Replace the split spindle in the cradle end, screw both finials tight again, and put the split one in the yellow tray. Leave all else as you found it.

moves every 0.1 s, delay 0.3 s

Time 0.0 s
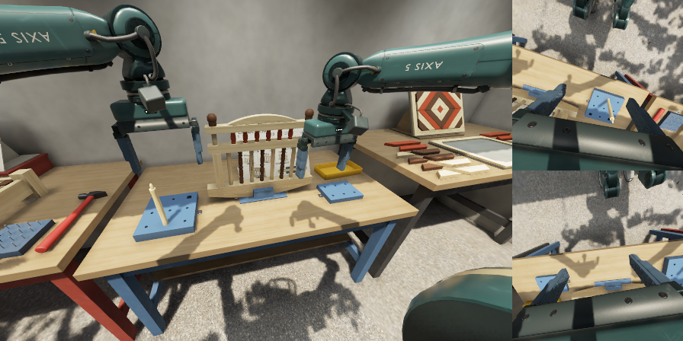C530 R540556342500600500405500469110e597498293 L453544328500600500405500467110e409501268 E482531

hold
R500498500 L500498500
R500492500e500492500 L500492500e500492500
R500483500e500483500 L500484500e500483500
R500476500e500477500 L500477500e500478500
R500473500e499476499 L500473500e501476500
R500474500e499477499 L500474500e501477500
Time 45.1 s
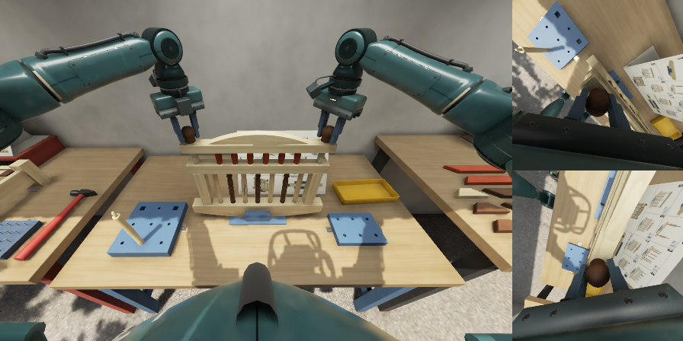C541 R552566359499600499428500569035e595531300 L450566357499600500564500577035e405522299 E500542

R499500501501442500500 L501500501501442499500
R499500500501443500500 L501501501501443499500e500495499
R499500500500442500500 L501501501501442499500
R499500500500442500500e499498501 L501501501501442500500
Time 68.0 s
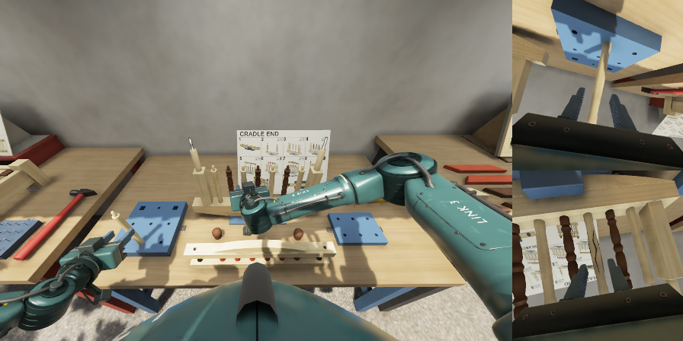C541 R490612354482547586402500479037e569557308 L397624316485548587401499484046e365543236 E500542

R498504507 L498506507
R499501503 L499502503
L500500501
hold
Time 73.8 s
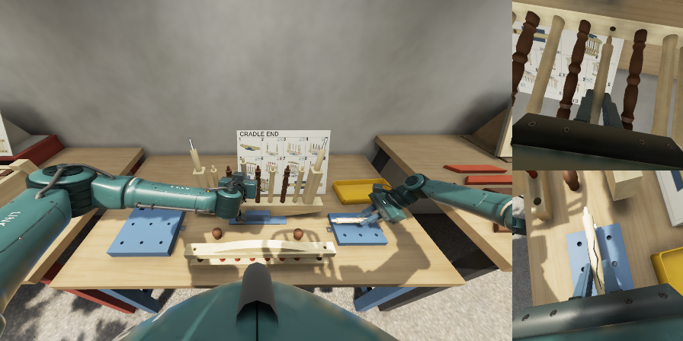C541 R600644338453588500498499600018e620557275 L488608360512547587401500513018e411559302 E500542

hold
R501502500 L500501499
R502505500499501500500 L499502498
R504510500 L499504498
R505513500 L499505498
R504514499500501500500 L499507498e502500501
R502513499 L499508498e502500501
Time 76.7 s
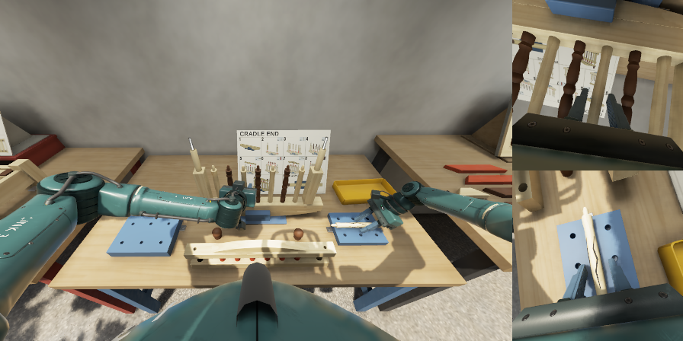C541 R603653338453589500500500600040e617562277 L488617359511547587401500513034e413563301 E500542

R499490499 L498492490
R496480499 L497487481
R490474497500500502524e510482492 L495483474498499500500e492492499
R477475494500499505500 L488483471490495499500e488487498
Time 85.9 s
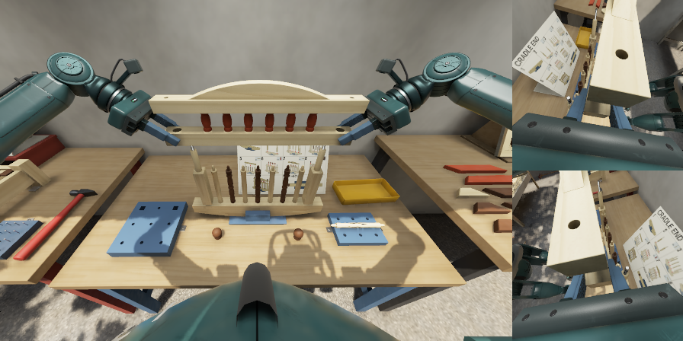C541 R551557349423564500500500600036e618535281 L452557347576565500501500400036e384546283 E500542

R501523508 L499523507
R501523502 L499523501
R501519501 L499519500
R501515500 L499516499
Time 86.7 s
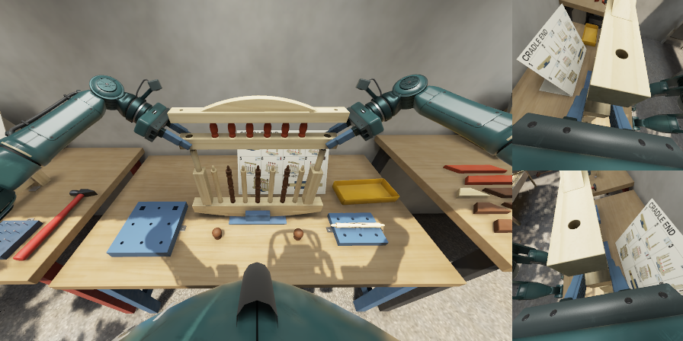C541 R552571359423564500500500600036e613541287 L452571357576565500500500400036e388552287 E500542

R501501500 Le500498500
hold
L499500500
hold
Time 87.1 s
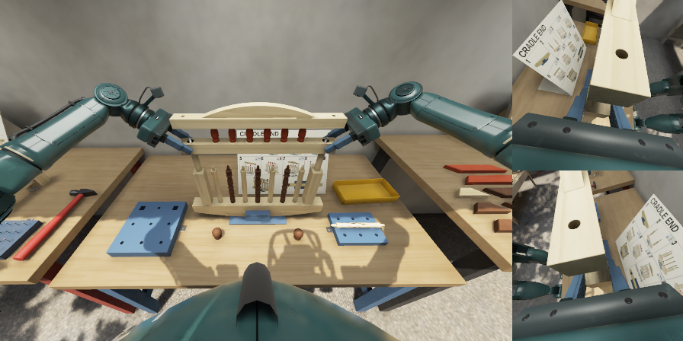C541 R552573359423564500500500600036e613540287 L451573357576565500500500400036e387552286 E500542

hold
hold
R501503500 L499503499
R501507500500499501500 L499507499
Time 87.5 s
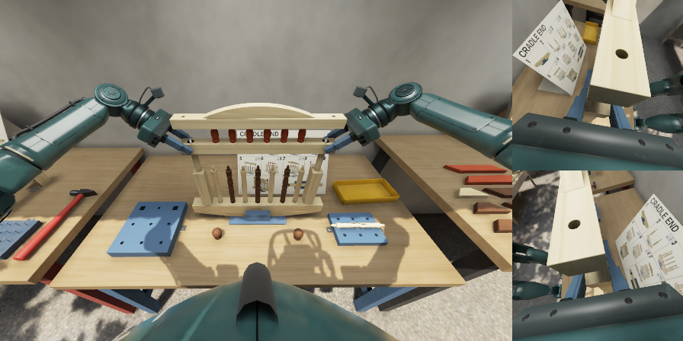C541 R552574359423564500500500600036e613540287 L451574357576565500500500400036e387552287 E500542

R501514500 L499514499
R501517501 L499518500
R501519500 L499519500
R501517500 L499518500
R501515500 L499516499
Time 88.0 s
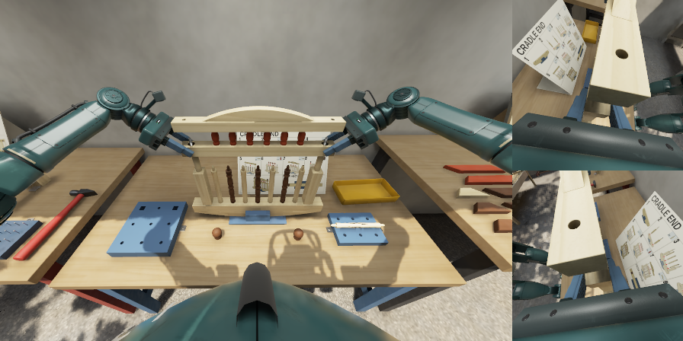C541 R552578359423564500500500600036e613543287 L451578357576565500500500400036e387554286 E500542

R501515500 L499516499
R500515500 L499515500
R501514500 L499515500
R501513500 L499514499
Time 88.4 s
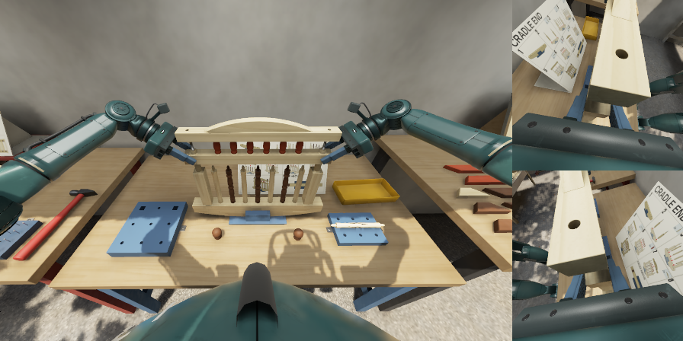C541 R552585359423564500500500600036e613546287 L451585357576565500500500400036e388557285 E500542

R501512500 L499512499
R501508500 L499508499
R501504500 L499504500
L499502500
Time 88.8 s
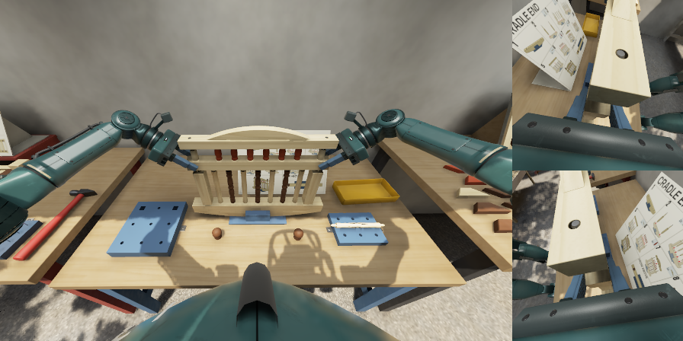C541 R552591359424564500500500600036e612548287 L451591357576565500500500400036e388559285 E500542

hold
L499500499
hold
hold
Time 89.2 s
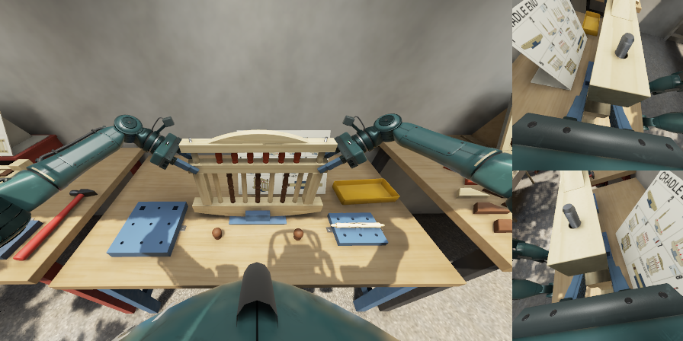C541 R552593359424565500500500600036e612549287 L451593357576565500500500400036e388560285 E500542

R500500500500499501522 L499500499500501499522
hold
hold
R500501500
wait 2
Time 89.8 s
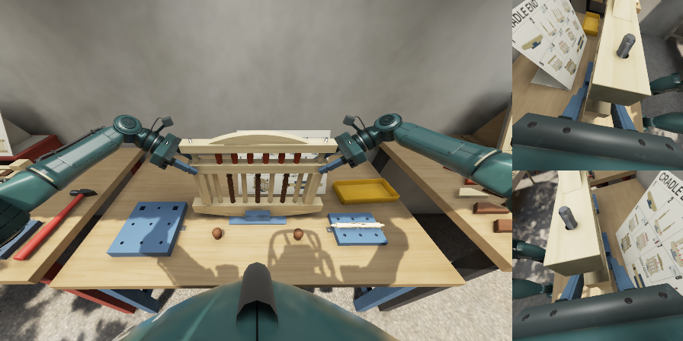C541 R552593359423564500499500600055e612549287 L451593357577564500500500400054e388560285 E500542

hold
R505496500 L495496500
R512490500 L488490500
R521484497501499499500 L478483497501501501500
R526482490503496497500 L471481491503502502500
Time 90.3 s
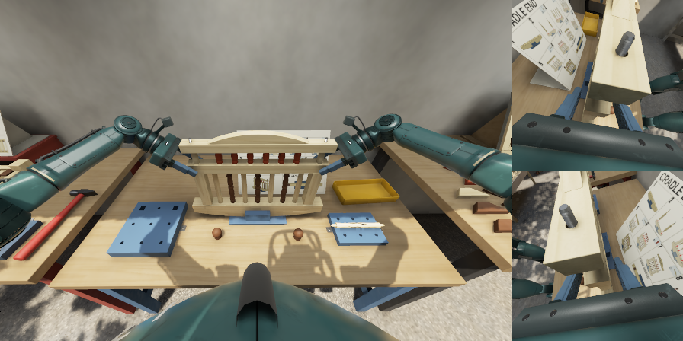C541 R552593359423564499499500600058e612549287 L451593357577564499499500400058e388560285 E500542

R524490475506491494500e518486481 L470487477508504505500
R517503459510485490500 L473498463513507508500e468489460
R510516448512480487500 L479509454516511510500e468487454
R504524447514476485500 L487517452517515512497e474488456
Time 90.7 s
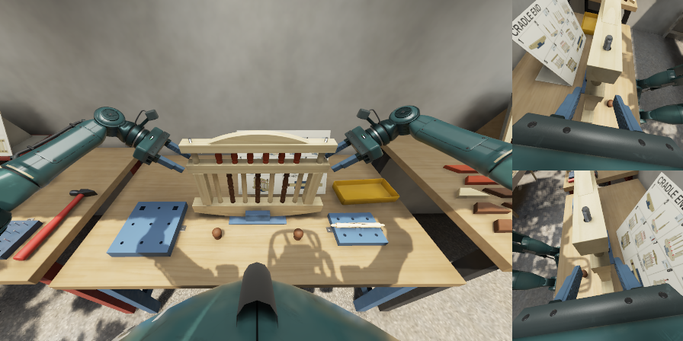C541 R562587354426567497493496600058e617545282 L440586352575567501497505400058e382556279 E500542

R494536457515469484500 L500530460516523515500e488498476
R485545470516464483500 L513540471513531517500e502508501
R479553481516460482500 L523549482511537520500e515515524
R476557487516458481500 L528553487510540522500e523518535
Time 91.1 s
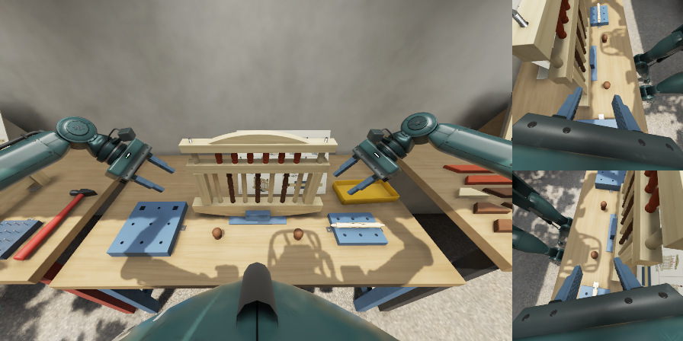C541 R563597334444582490457482588058e624543272 L434593334562578503472526408055e372553263 E500542

R475556492515460482500 L530553491510541522500
R475554497514465484500 L529553493510539521500
R476552503512472487500 L527551497510534518500
R477549507510477490500 L525550502510528515500
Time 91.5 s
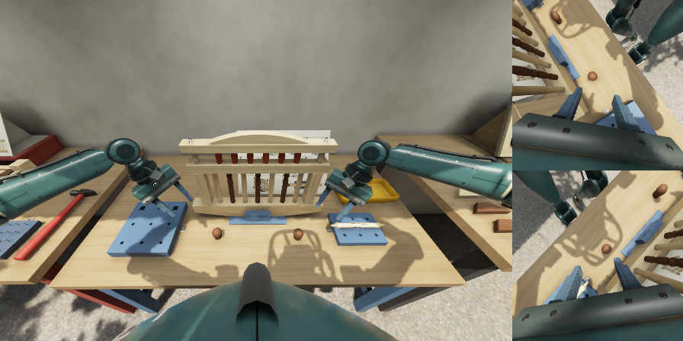C541 R554620327476596486411484544058e616548282 L445615327533594489420522443055e380560275 E500542

R479543509509482492500 L523548507509522512500
R483535507507486494500 L522544509508518509500
R489522505505492496500 L517533508507513506500
R495510503502497498500 L510521505505508504500e514506507
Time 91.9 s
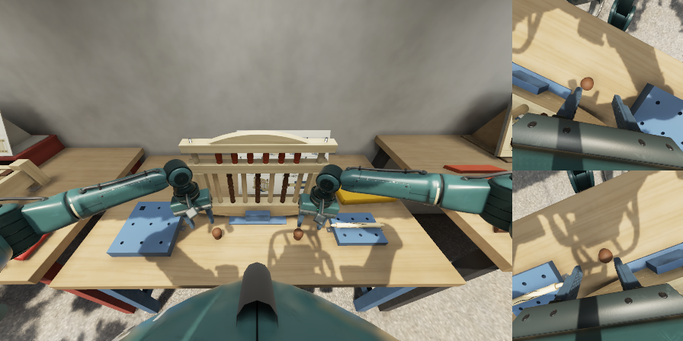C541 R544640329496600496400496507058e604556293 L456636328507600493401506485055e394569286 E500542

R499503501 L505510502
L502503501501501500500
hold
hold
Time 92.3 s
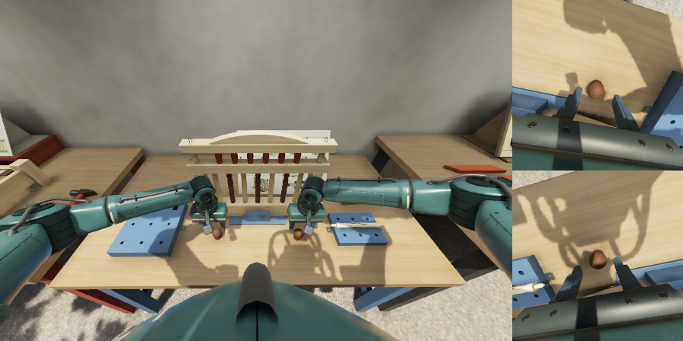C541 R541647331500600499400500499058e599560295 L461646330499600499400499499055e401573290 E500542

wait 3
R499504500 L500504500
R499510501501500500490 L500510501500500500493
R499518501e494506502 L500517501
R500523500500500500500 L500522501
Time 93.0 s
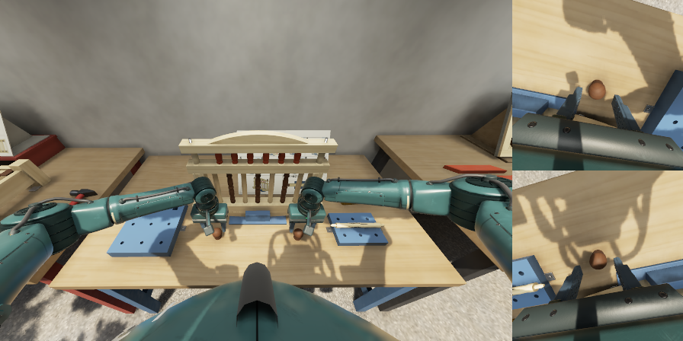C541 R541647331500600499400500500058e599560295 L461646330500600500400500499055e401573290 E500542

R500523500 L500523500
R500519500 L501519500
R499512500 L501512500
R500506501 L500507500
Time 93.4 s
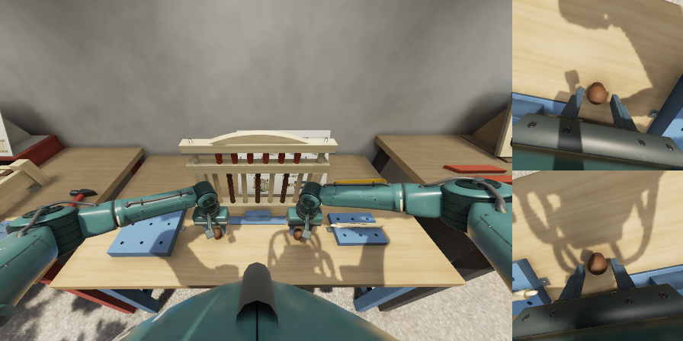C541 R541654331500600500400500500048e596564296 L461654330500600500400500499048e403577289 E500542

R500502501
R500501500
hold
R500500500500500500460 L500500500500500500460
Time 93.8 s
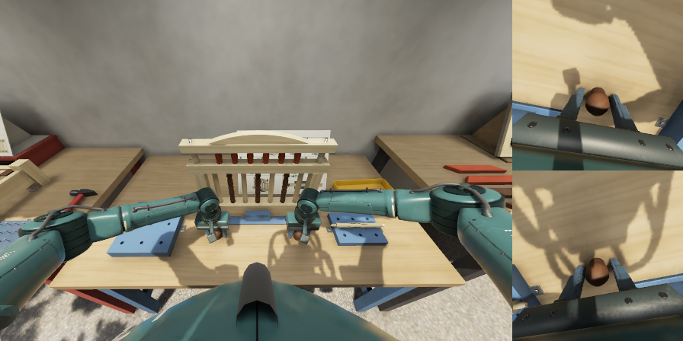C541 R541659331500600500400500500048e595566296 L461659330500600500400500499048e405578289 E500542

R500500500500500500460 L499500500500500500460
R500500500500500500460 L499500500500500500460
R500500500500500500463 L500500500500500500464
hold
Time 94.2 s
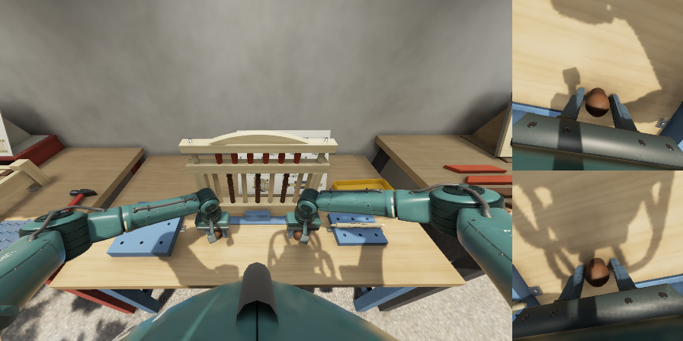C541 R541659331500600500400500499042e595566296 L461659330500600500400500499038e404578289 E500542

hold
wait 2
R500495500 L500495500
R500488499500498500500 L500488500500499500500
R501475499500493500500 L499475500500496500500
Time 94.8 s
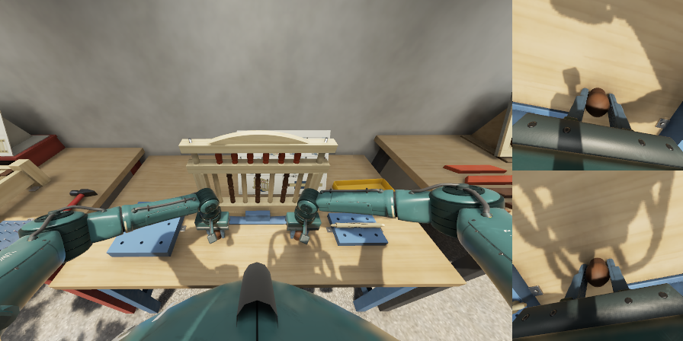C541 R541659331500600500400500499035e595566296 L461659330500600500400500499035e404578289 E500542

R503464499500486500500 L497464499500492500500
R505454499500476500500e515471500 L496453498500486500500e485480502
R506448497500468500500e516467498 L494448497500481500500
R507445497500464500500e517467495 L494444497499478500500
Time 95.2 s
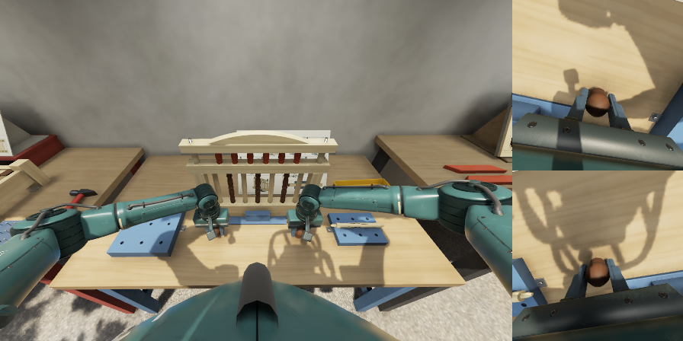C541 R541650331500600500401500489035e598561295 L461649330500600500400500493035e401575289 E500542

R507445497500463499500e513470495 L494444497499478500500
R507445497500462499500e513472493 L493444497499478500500
R506444497500462500500e511472493 L493443497500478500500
R507445497500462500500 L494444497500478500500
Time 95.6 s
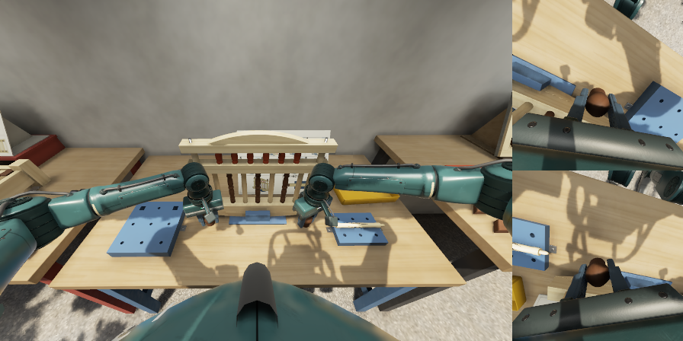C541 R544627330500600500417500444035e605547294 L458627329500600500406500465035e395566289 E500542

R507446497500462499500 L494445497499478500500
R507445497500462499500 L494444498499478500500
R506446498499462499500 L494445499500477500500e498472505
R506448502499459500500 L493446503500474501500e497460505
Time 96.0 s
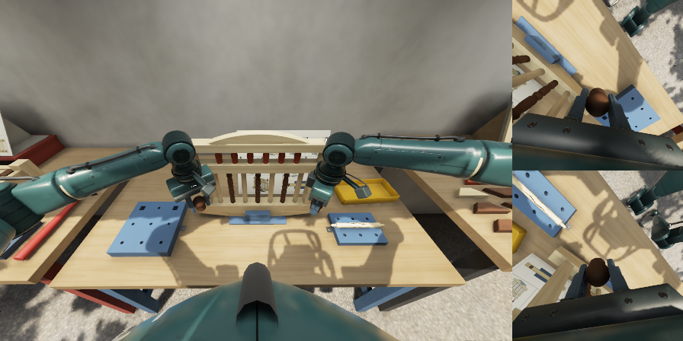C541 R546604329499600501460500408035e610536290 L456602328500600500423500436035e392557290 E500542

R506450506500455500500 L493447508499470500500e498452504
R506453511500450500500e500490499 L494448514499466500500e502452503
R506455515500445499500e494484502 L494449518500463500500e505454502
R506460518500443499500e491484504 L493459522500463500500e508460502
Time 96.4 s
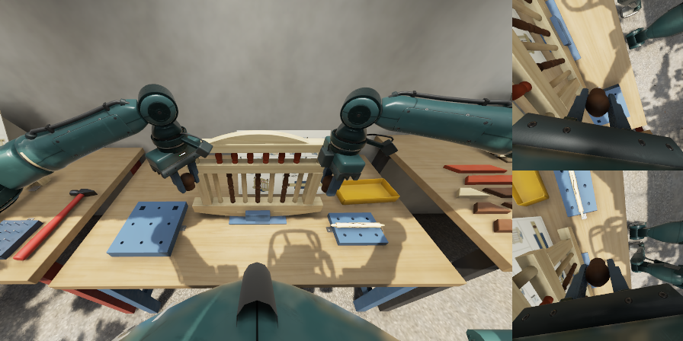C541 R549581329499600500518500402035e611528287 L453580329500600500452500412035e391542291 E500542

R505463520501443500500e490486506 L492469527500464500500e509465500
R504475525500443500500e488494509 L491484532501466500500e511476504
R505488530500443500500e486499512 L491495535501468500500e513489507
R505498533501445500500e486503513 L491502534501472500500e513497508
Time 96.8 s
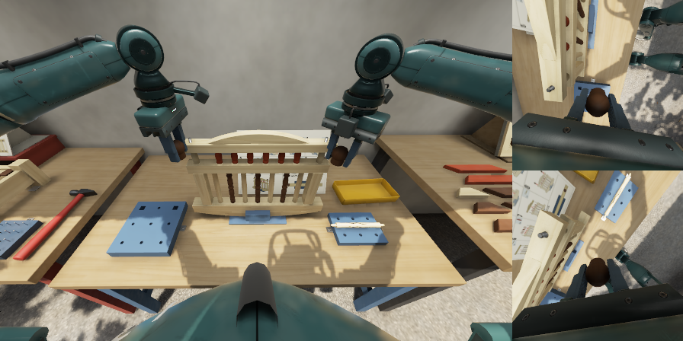C541 R551563336499600500584500445035e608522289 L450562338500600499504499400035e394524292 E500542

R504503532501448500500e486505512 L492503529501477500500
R503503525501459500500e488503510 L495502519501485500500
R502503517501473500500 L498502510500492500500
R501502509501486500500
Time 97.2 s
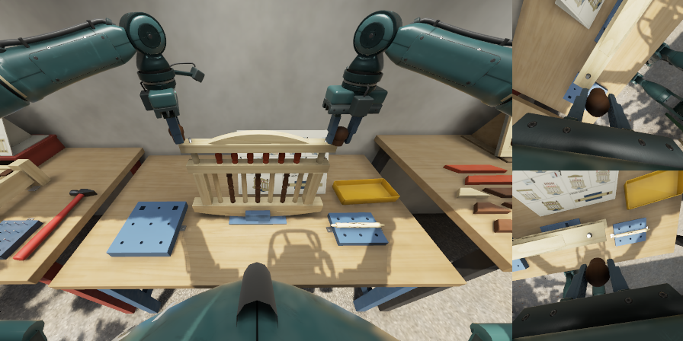C541 R554561349499600499598501521035e602523294 L446561352500600500544500410035e399521295 E500542

hold
hold
hold
hold
